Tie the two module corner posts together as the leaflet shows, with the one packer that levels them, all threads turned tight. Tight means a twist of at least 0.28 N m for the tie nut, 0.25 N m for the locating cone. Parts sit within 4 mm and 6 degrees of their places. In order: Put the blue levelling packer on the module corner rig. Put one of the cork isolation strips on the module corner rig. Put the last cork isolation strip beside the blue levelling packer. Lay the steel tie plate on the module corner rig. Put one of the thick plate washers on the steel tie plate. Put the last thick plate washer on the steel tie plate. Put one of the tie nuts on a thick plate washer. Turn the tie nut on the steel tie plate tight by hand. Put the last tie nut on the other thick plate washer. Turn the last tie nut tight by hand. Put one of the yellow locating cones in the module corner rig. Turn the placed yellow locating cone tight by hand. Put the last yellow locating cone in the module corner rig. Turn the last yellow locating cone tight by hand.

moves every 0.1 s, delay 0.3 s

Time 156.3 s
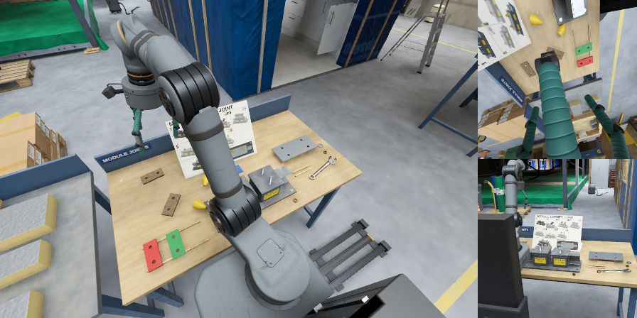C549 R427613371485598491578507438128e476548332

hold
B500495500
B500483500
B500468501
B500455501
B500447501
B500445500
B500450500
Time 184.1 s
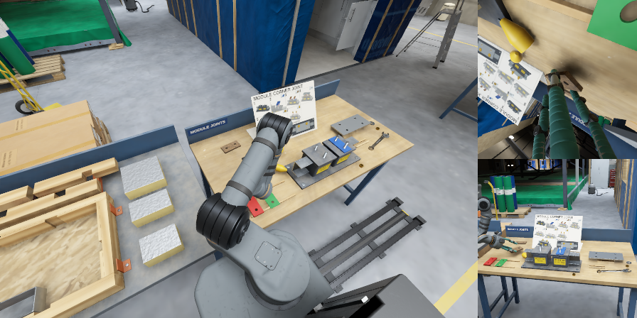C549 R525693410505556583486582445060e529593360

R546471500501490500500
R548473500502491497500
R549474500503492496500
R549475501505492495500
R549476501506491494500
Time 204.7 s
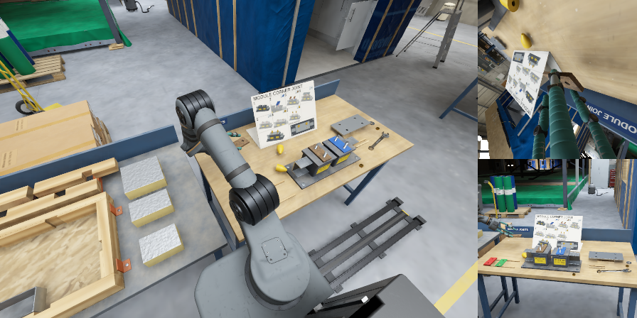C549 R496675431556555563463584460060e469581366

hold
hold
B500499500
B500497500
B500496500
B500495500
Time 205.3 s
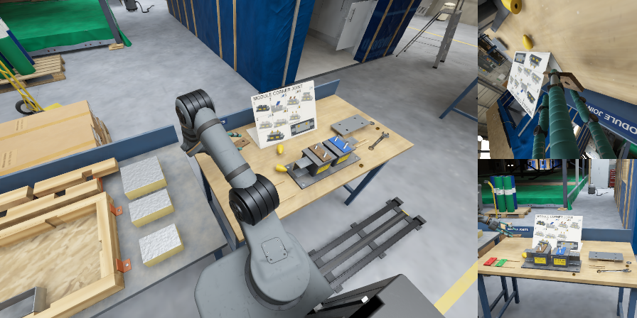C549 R496675431556554562463584460060e469580366

B500494500
B500492500
B500492500
B500491500
B500491500
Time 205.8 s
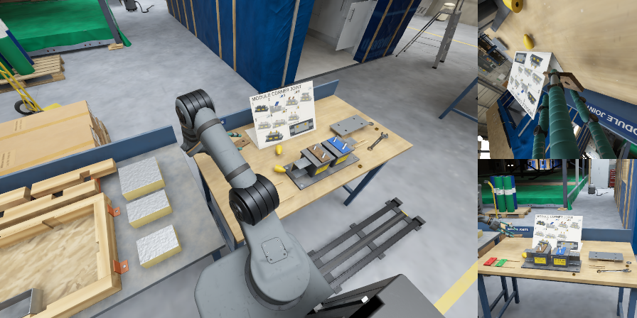C549 R496675431556554562463584460060e470580366

B500490500
B500490500
B500489500
B500490500
B500490500
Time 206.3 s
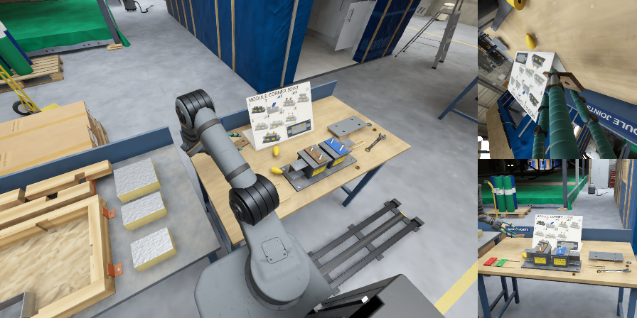C549 R496675431556554562463584460060e469580366

B500490500
B500491500
B500492499
B500492499
B500493500
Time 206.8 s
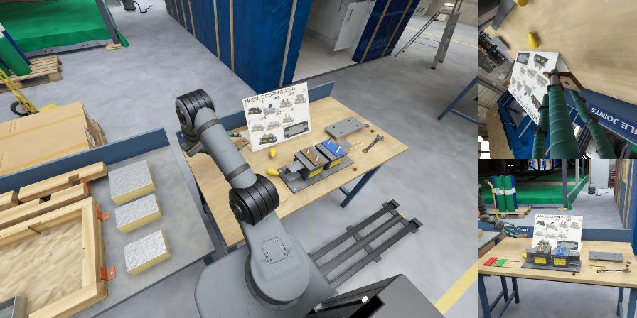C549 R496675431556554562463584460060e469580366

B500494500
B500496500
B500497500
B500498500
hold
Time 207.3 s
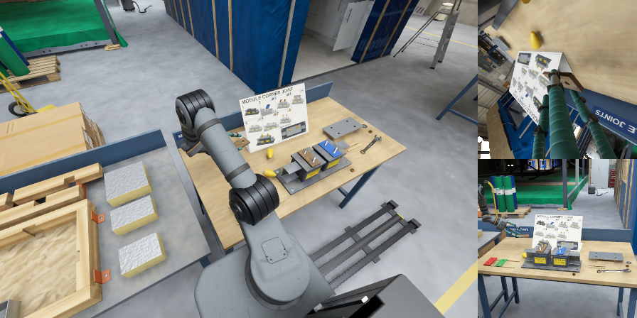C549 R496675430556555562463584460060e469580366

B500499500
B500498500
B500497500
B500495500
B500494500
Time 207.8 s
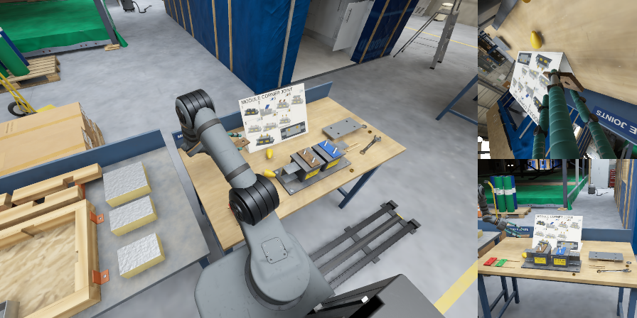C549 R496675431556554562463584460060e469580366

B500493500
B500492500
B500491500
B500491500
B500490500
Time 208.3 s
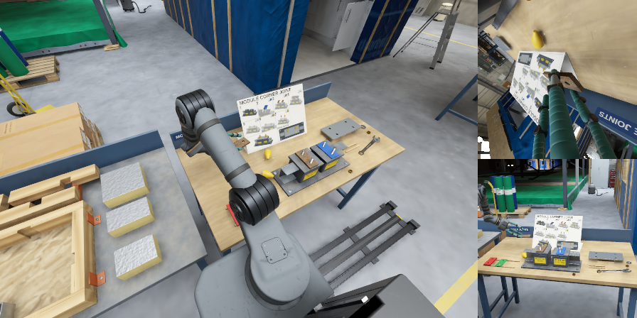C549 R496675431556554562463584460060e469580366

B500490500
B500490500
B500490500
B500490500
B500490500
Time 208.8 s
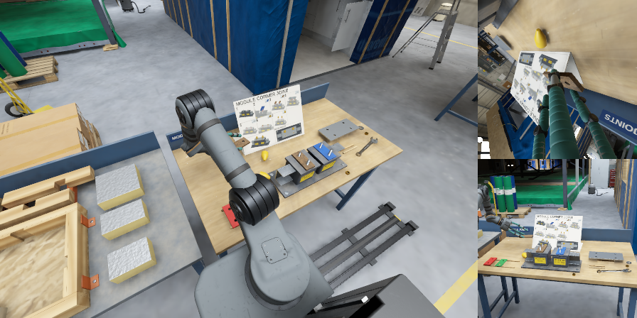C549 R496675430556554562463584460060e469580366

B500491500
B500492500
B500493500
B500494500
B500495500
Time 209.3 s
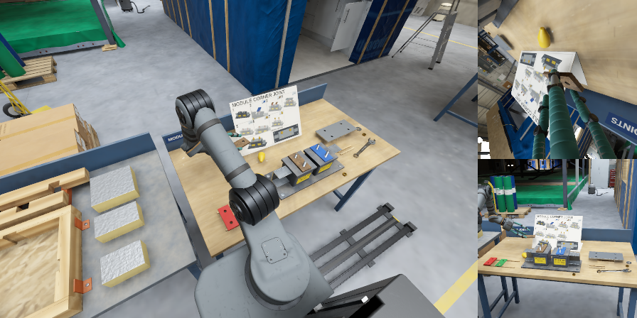C549 R496675430556555562463584460060e469580366

hold
B500498500
hold
hold
B500498500
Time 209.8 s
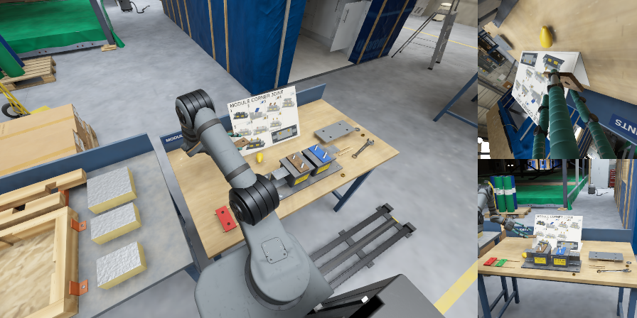C549 R496675430556555562463584460060e469580366

B500496500
B500495500
B500494500
B500493500
B500492500
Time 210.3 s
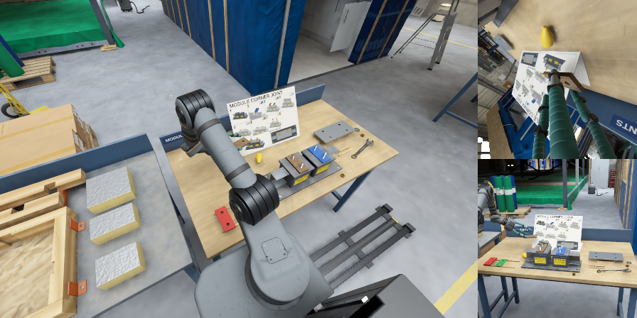C549 R496675430556554562463584460060e469580366

B500491500
B500491500
B500490499
B500490499
B500490500
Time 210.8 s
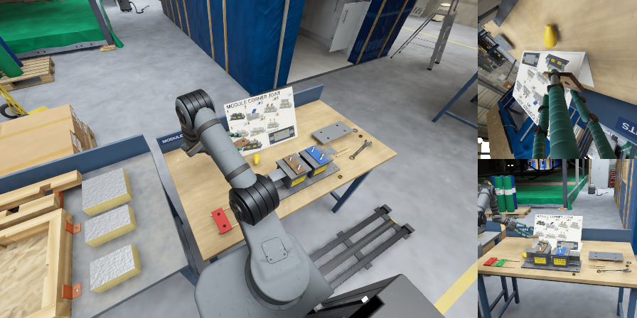C549 R496675431556554562463584460060e469580366

B500490500
B500490500
B500490500
B500491500
B500492500
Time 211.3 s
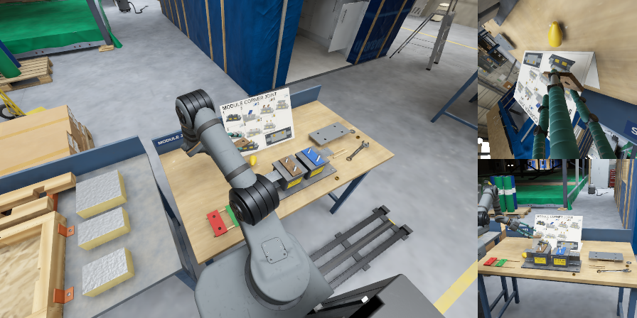C549 R496675431556554562463584460060e469580366

B500493500
B500494500
B500496500
B500497500
hold
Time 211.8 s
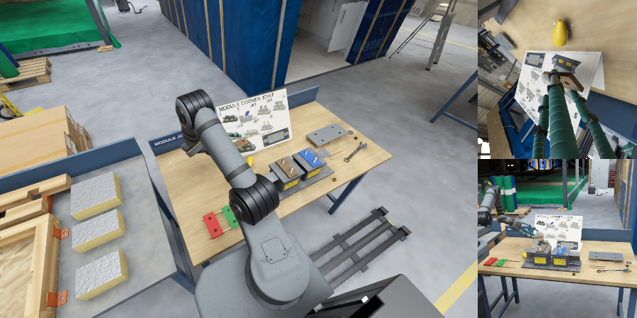C549 R496675431556554562463584460060e469580366

B500499500
B500499500
B500498500
B500496500
B500495500
B500494500
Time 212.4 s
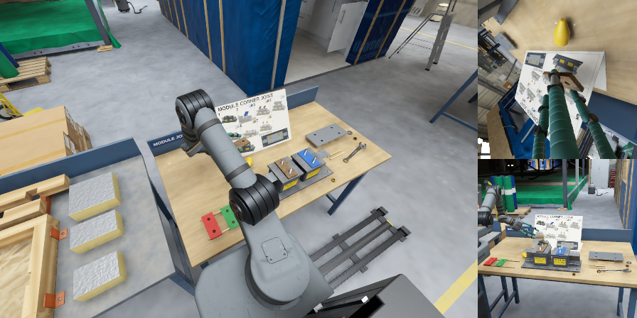C549 R496675431556554562463584460060e469580366

B500493500
B500492500
B500491500
B500490500
B500490500
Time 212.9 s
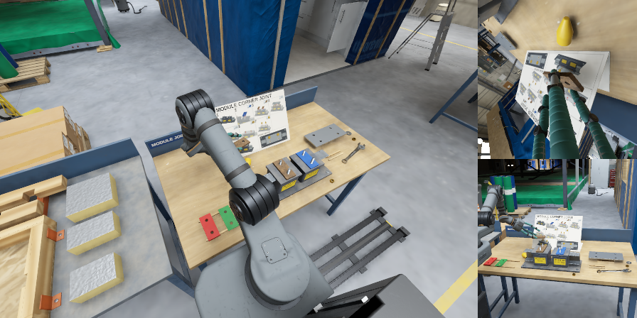C549 R496675431556554562463584460060e469580366

B500490500
B500490500
B500490500
B500490500
B500490500
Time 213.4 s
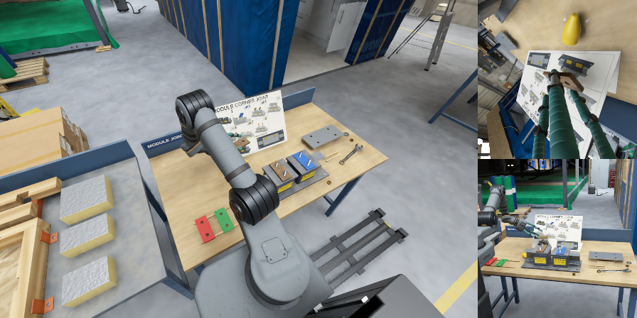C549 R496675431556554562463584460060e470580366

B500491500
B500492500
B500493499
B500494499
B500496500
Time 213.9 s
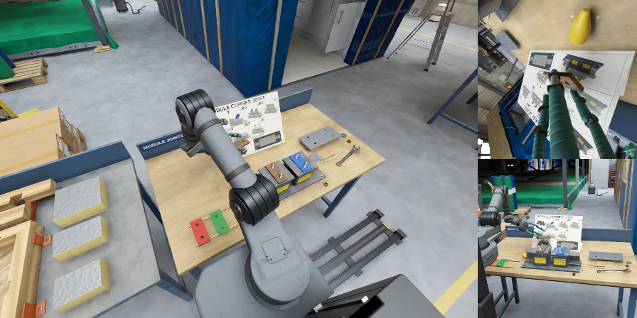C549 R496675430556554562463584460060e469580366

B500497501
B500498500
hold
B500499500
B500498500
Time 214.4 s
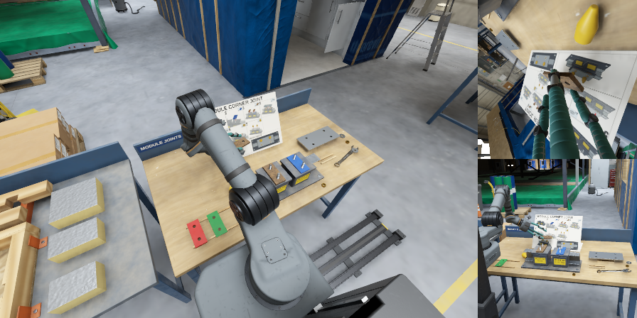C549 R496675430556555562463584460060e469580366

B500496500
B500495500
B500494500
B500493500
B500492500
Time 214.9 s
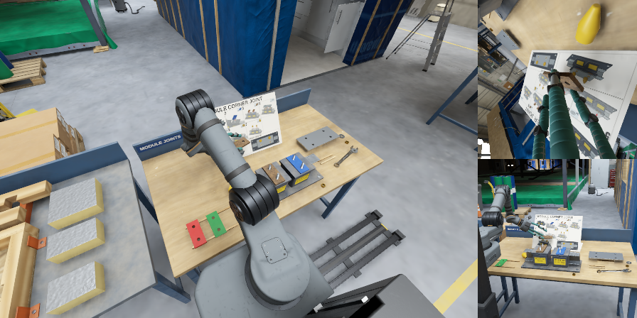C549 R496675431556554562463584460060e470580366

B500491500
B500491500
B500490500
B500490500
B500490500
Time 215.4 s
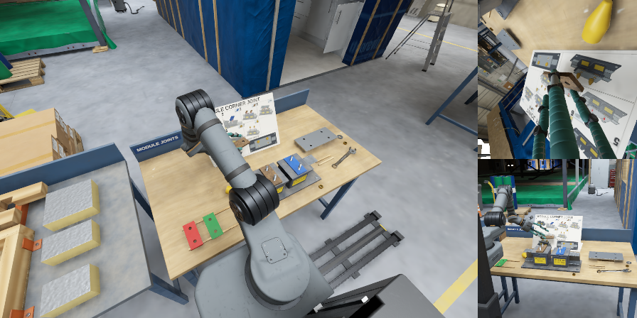C549 R496675430556554562463584460060e470580366

B500490500
B500490500
B500490500
B500491500
B500492500
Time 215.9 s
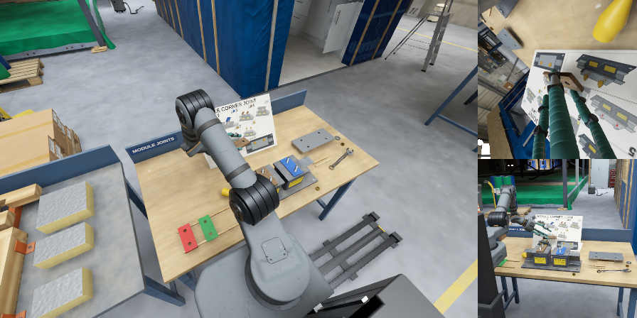C549 R496675431556554562463584460060e469580366

B500494500
B500495500
B500496500
B500497500
B500498500
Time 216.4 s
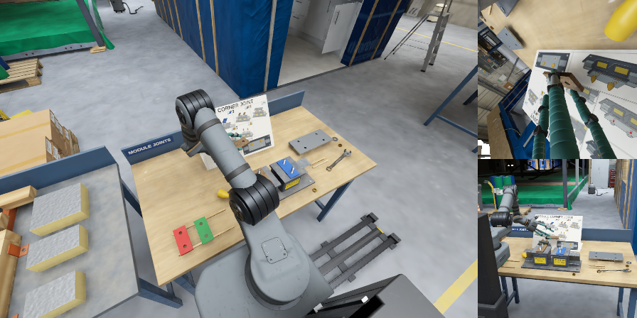C549 R496675430556555562463584460060e469580366

hold
B500499500
B500497500
B500496500
B500495499
